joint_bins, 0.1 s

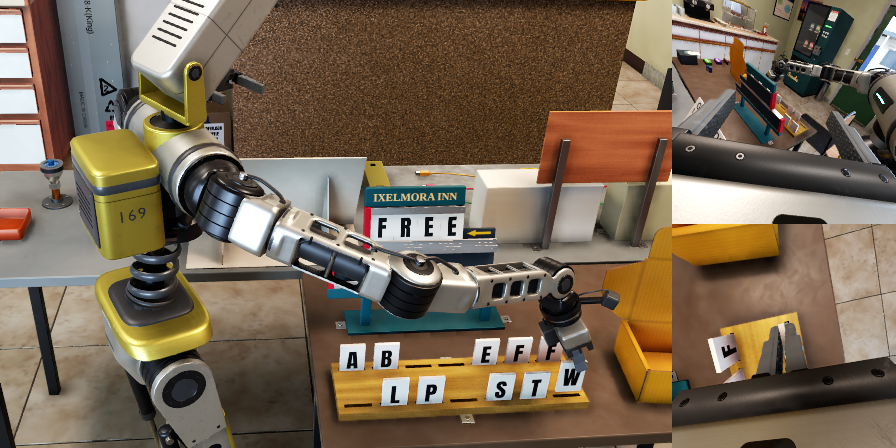R joints 66 47 -72 47 -113 57 27, 613 -488 898, 38 -17 -91, -40 -91 0, 6. L joints -2 33 53 137 -53 88 -21, 270 241 1222, 38 -92 -7, -92 -39 8, 110. Torso joints 474. Base. Camera -347 -1195 1804, 45 74 -50, 87 -50 4

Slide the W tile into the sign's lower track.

135 131 127 138 124 138 134 0 128 128 128 128 128 128 128 255 128 128 128 128
